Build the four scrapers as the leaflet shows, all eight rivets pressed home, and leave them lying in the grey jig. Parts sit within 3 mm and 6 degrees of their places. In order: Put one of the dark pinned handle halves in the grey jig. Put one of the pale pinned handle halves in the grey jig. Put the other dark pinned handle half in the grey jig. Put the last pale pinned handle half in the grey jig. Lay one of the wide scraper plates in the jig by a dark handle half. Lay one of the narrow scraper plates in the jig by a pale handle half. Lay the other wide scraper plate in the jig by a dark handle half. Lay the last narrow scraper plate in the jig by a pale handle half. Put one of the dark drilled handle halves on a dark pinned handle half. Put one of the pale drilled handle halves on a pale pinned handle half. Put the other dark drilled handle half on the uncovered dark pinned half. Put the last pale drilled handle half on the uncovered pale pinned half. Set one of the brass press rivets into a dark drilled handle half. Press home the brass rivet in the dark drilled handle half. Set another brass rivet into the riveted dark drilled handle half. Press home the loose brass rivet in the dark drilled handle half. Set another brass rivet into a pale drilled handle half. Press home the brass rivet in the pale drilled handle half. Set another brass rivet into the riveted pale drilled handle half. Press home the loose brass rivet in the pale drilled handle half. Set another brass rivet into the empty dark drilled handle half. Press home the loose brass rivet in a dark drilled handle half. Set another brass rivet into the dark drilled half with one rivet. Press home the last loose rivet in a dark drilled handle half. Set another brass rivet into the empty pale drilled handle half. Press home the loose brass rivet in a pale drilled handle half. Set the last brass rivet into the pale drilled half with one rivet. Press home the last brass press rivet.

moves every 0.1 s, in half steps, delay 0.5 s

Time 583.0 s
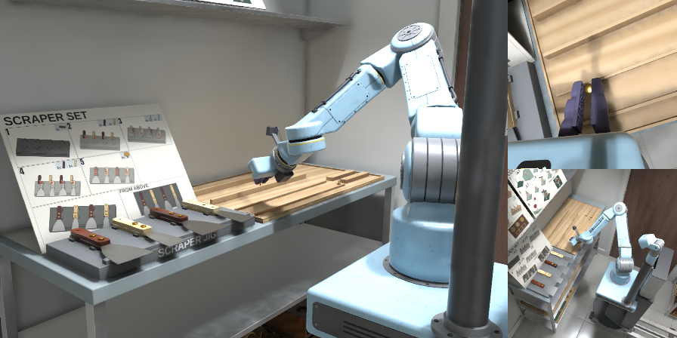C512 R501578561451563560577500564010e589497545

R466514452500492500500
R484508476
R498502496
hold
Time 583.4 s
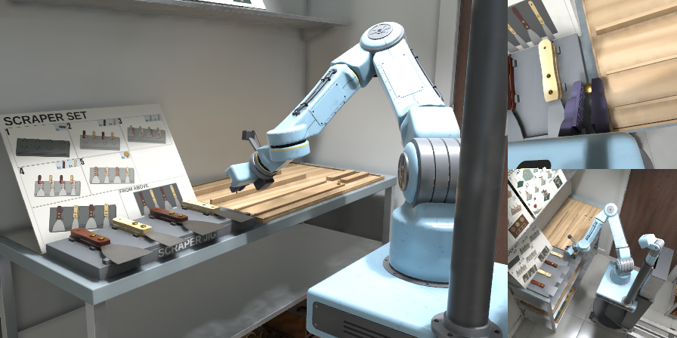C512 R486578540443563553569500573010e571496546

hold
R486508512
R471516520
R477516514
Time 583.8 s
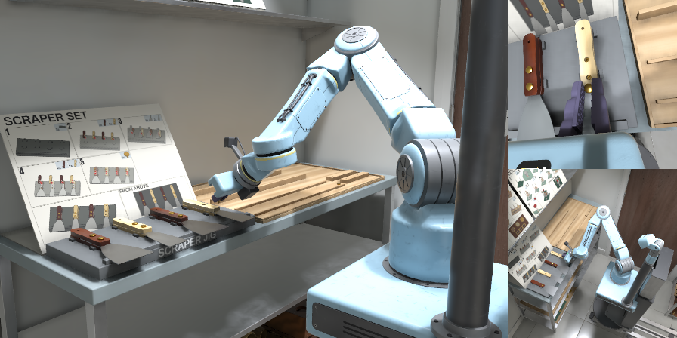C512 R479580529440563550564500577010e558498545

Re489496495
R502502501e497498498
Re503510507
R501502503498502499500
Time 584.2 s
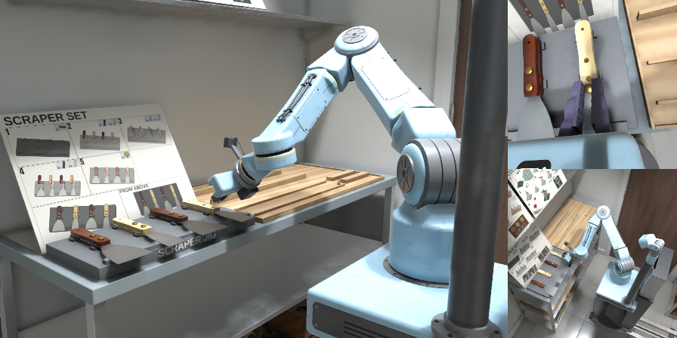C512 R478580530440563550564500577010e558499546

R500502500e496494495
hold
hold
hold
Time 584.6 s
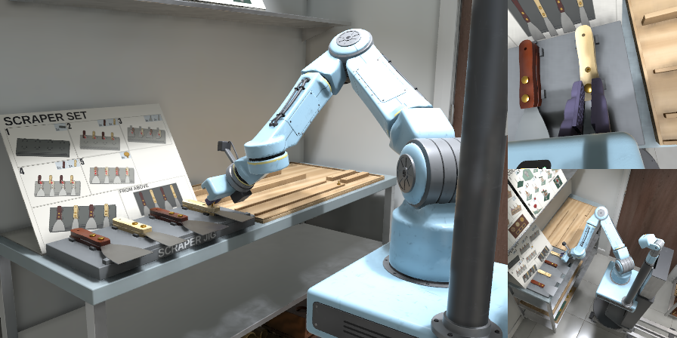C512 R475582532440563550564500577010e555500546

hold
R500496500
R500492500
hold
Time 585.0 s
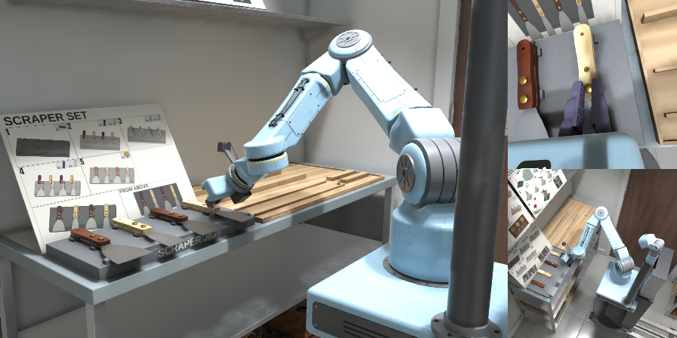C512 R475583532441563550565500576010e555501546

R500500500
R500504500
R500504500
R500504500
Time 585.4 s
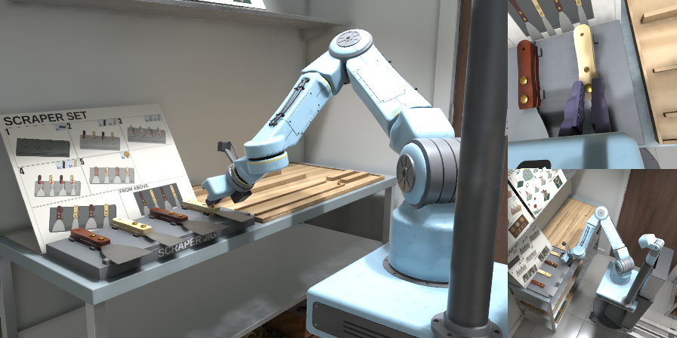C512 R475582532441563550565500576010e555500546

Re492492493
R500502500
hold
hold
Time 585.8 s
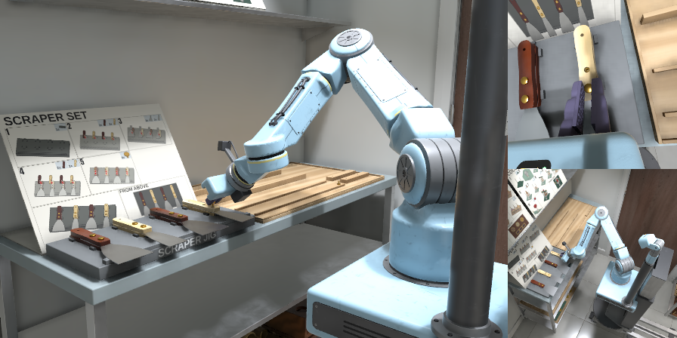C512 R475582532441563550565500576010e556500546

hold
R499496502
R499492502
hold
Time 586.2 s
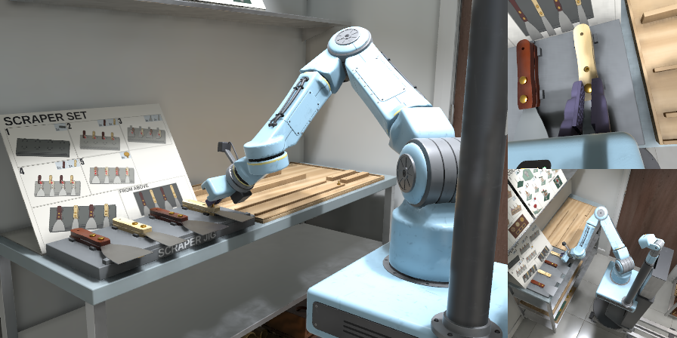C512 R475583532441563550565500576010e555499545

hold
R500504500
R500506500
hold
R500502500
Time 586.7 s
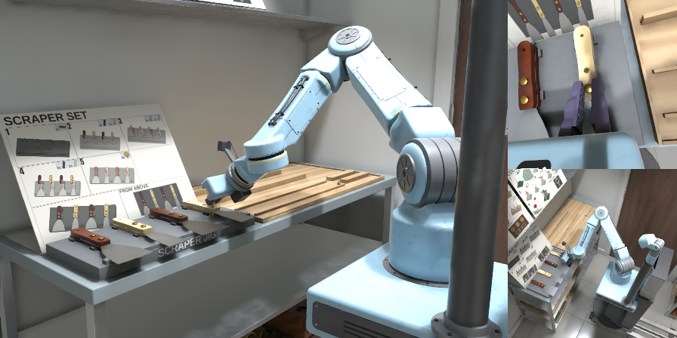C512 R475582532441563550565500576010e555498545

R498502499
hold
R500500500
hold
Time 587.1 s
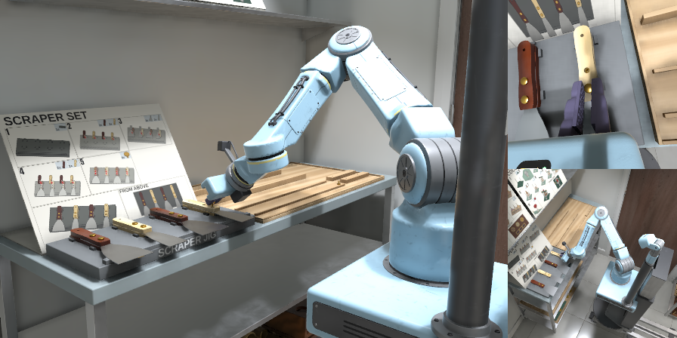C512 R475583532441563550565500576010e555499545

hold
R501496498
R504492498
hold
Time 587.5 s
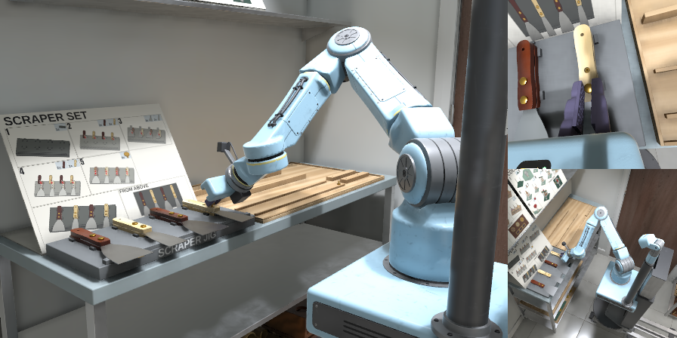C512 R474583532441563550565500576010e554499545

hold
R500504500
R500506500
hold
R500502500
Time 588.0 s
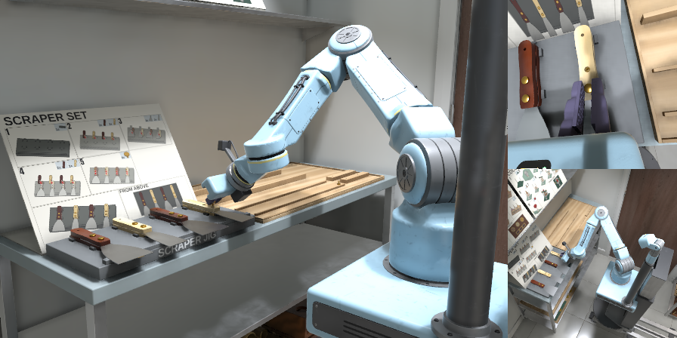C512 R475582532441563550565500576010e555498544

R500502500
hold
hold
R498496499
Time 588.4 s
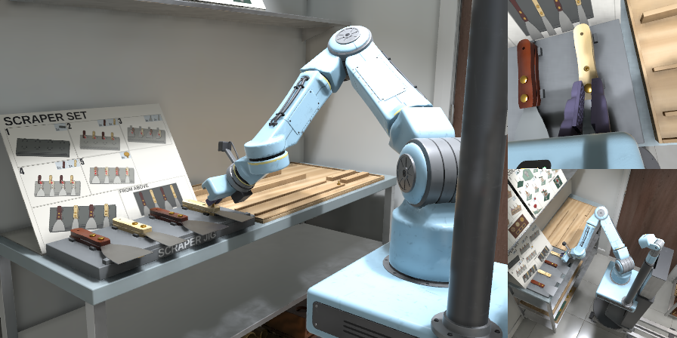C512 R475583532441563550565500576010e555498544

R496492500e503500499
hold
hold
R500502500
R500506500
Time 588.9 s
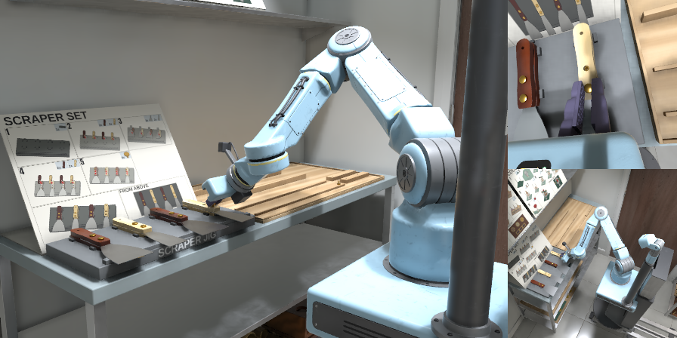C512 R475583532441563550565500576010e554499545

hold
R500502500
hold
R500502500
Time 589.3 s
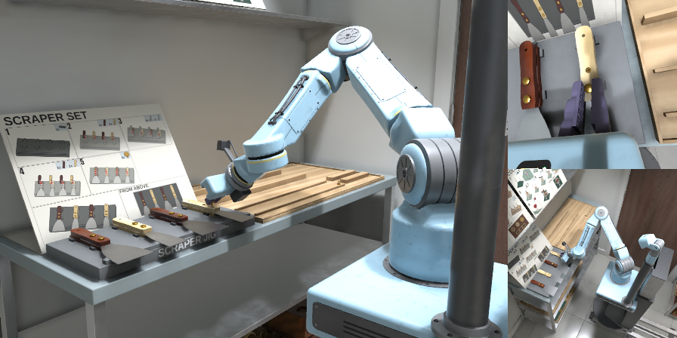C512 R474582532441563550565500576010e555499545

hold
hold
R502494501
R503492502
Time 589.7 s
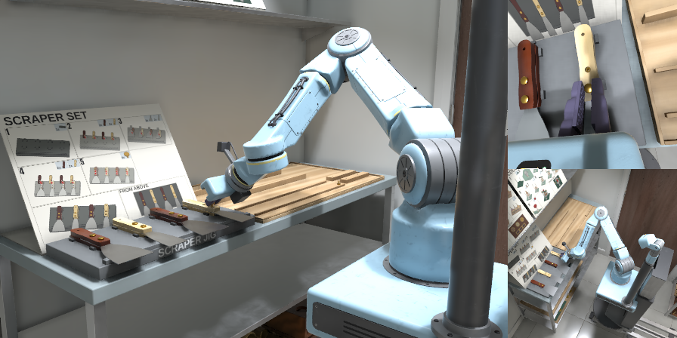C512 R474583532441563550565500576010e554499545

R503494502
R501500503
R499504502
R500506500
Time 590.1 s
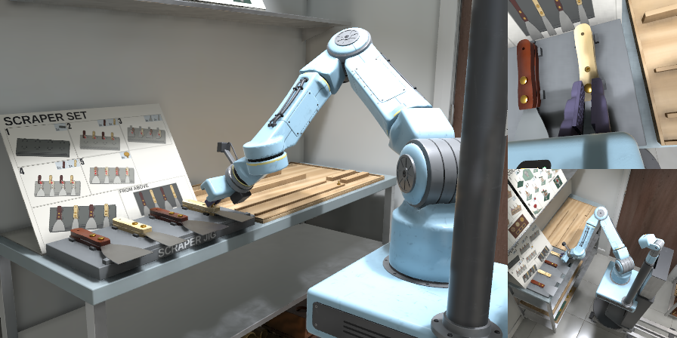C512 R474583532441563550565500576010e554499545

hold
R500502500e503510507
R500502500
hold
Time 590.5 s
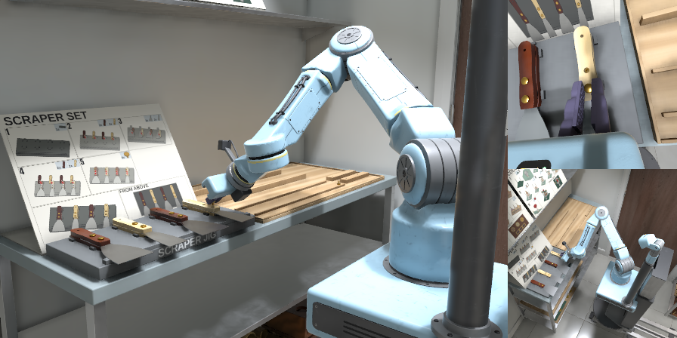C512 R475582532441563550565500576010e555498545

hold
R497496501
R496492502
R497494501
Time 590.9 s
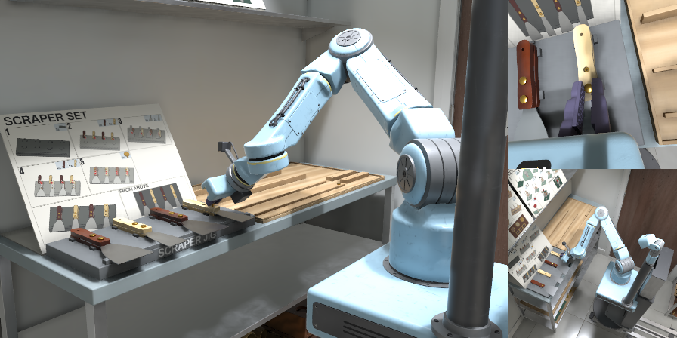C512 R475583532441563550565500576010e555500545

R500500500
R498504499
R500504500
R500504500
R500504500
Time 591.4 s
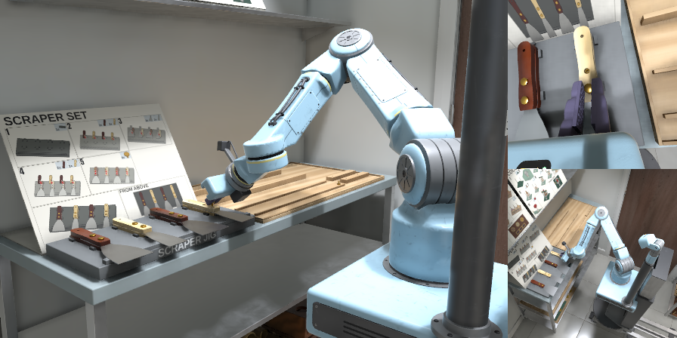C512 R474582533441563550565500576010e556500545

hold
hold
R504498498
R506496494
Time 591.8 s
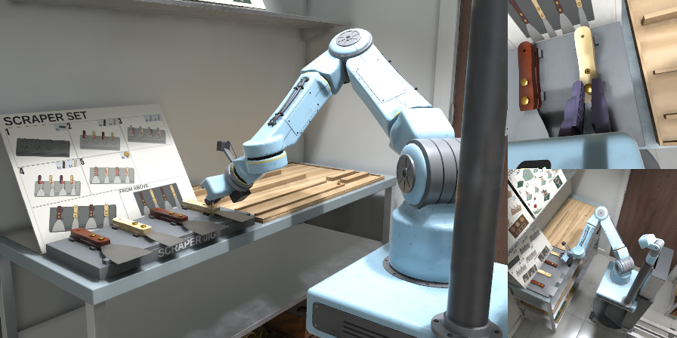C512 R474582532441563550565500576010e555500545

R505496496
hold
R500502500
R500504500
Re502510508
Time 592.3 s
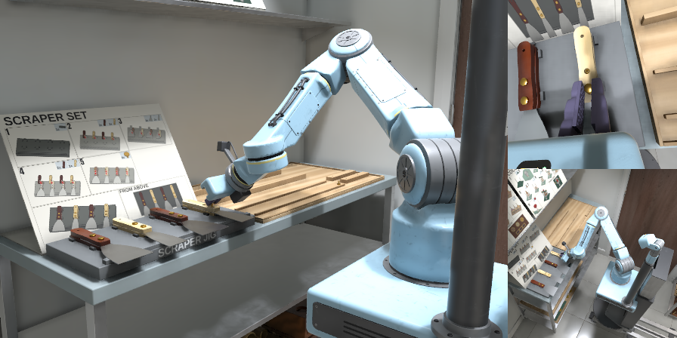C512 R475583532441563550565500576010e555500545

R502502501e508518514
Re508516510
hold
hold
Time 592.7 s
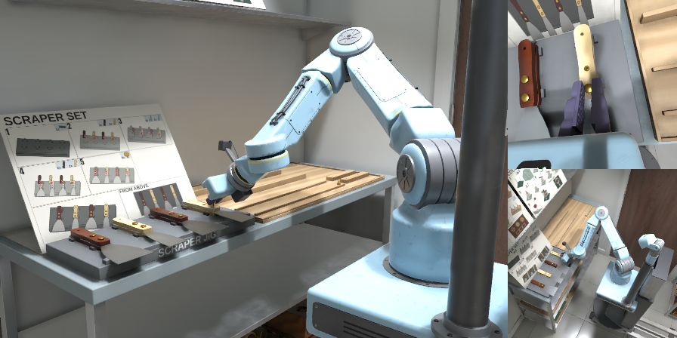C512 R475582532441563550565500576010e555499545

hold
hold
hold
R497496501
